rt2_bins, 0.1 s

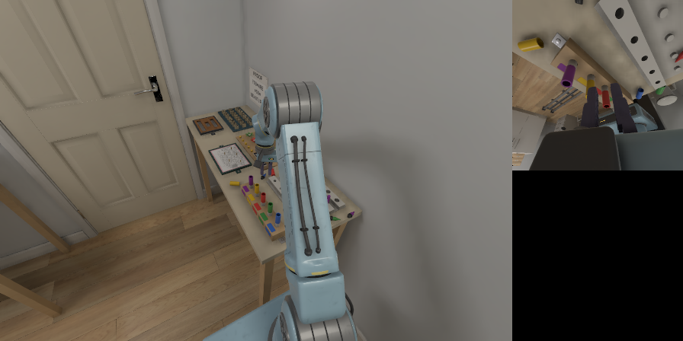R 558 -159 105, -13 9 -99, -50 -87 -1, 18. Camera 15 147 664, 67 -34 -66, -45 -89 0

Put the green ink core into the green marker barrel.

0 133 109 127 127 127 128 171
